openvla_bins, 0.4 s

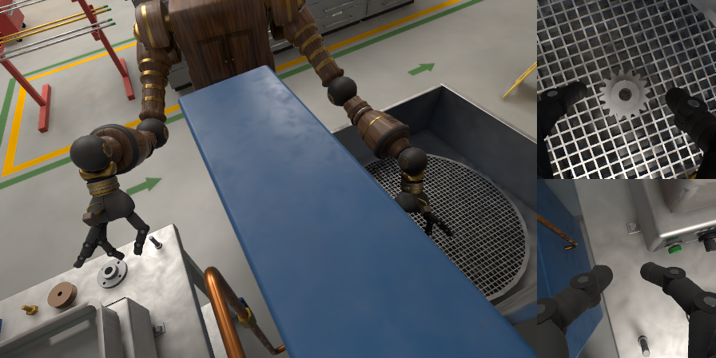R -324 166 678, 21 94 25, -97 23 -7, 23, tips 0 -21 145, 23 99 132, 0 19 146, -23 99 132. L 432 172 893, 11 95 28, -99 8 10, 66, tips 0 43 145, 23 -103 129, 0 -41 147, -23 -103 129. Camera 919, -14 -62 -78

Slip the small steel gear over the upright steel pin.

128 128 128 128 128 128 46 128 128 128 128 128 128 128 128 128 128 128 128 129 130 131 128 128 128 135 128 128 128 128 128 128 128 128 128 128 128 128
